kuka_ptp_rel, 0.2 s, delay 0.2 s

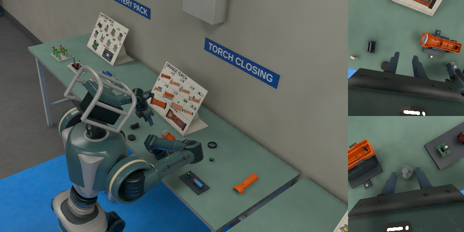R joints 89 1 -114 97 -126 84 -56, 462 22 23, 55 -18 -81, -31 -95 0, 50. L joints 48 52 -38 115 -122 100 43, 482 273 133, 36 0 -93, -1 -100 0, 36. Torso joints 354. Base. Camera -487 -1066 1339, 53 62 -58, 78 -62 5

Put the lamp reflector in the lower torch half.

R: PTP_REL {A1 -0.02, A2 -0.01, A3 -0.03, A4 -0.04, A5 0.00, A6 -0.05, A7 -0.04}
R: GRIP(10.5)
